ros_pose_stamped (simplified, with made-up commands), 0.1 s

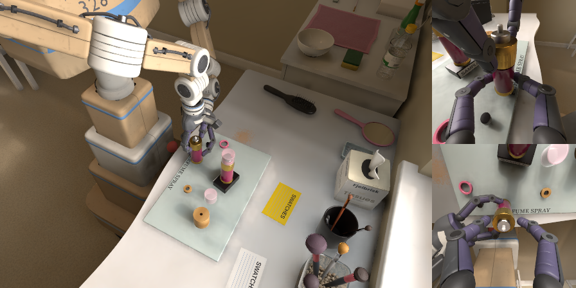R 353 -54 105, 0 0 -100, -7 -100 0, 48, tips 0 -33 146, 0 32 146. L 351 -49 46, 31 -89 -34, -94 -33 0, 30, tips 0 23 145, 0 -24 146. Base. Camera 671 -538 839, -28 54 -79, 88 47 1
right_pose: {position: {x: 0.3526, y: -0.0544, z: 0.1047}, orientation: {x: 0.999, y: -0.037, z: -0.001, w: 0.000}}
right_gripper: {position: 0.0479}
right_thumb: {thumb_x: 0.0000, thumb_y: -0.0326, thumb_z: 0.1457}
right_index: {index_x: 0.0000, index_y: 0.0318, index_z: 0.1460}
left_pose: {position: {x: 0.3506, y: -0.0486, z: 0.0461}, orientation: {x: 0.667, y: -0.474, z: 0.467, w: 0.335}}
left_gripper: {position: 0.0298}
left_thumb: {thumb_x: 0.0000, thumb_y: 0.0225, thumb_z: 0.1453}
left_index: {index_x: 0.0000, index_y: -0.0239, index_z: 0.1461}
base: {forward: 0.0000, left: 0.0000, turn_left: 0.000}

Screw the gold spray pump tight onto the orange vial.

right_pose: {position: {x: 0.3528, y: -0.0539, z: 0.1054}, orientation: {x: 0.975, y: 0.223, z: -0.002, w: 0.001}}
right_gripper: {position: 0.0476}
right_thumb: {thumb_x: 0.0000, thumb_y: -0.0333, thumb_z: 0.1457}
right_index: {index_x: 0.0000, index_y: 0.0316, index_z: 0.1460}
left_pose: {position: {x: 0.3505, y: -0.0482, z: 0.0464}, orientation: {x: 0.668, y: -0.474, z: 0.467, w: 0.335}}
left_gripper: {position: 0.0152}
left_thumb: {thumb_x: 0.0000, thumb_y: -0.0034, thumb_z: 0.1334}
left_index: {index_x: 0.0000, index_y: 0.0154, index_z: 0.1257}
base: {forward: 0.0003, left: 0.0000, turn_left: 0.000}
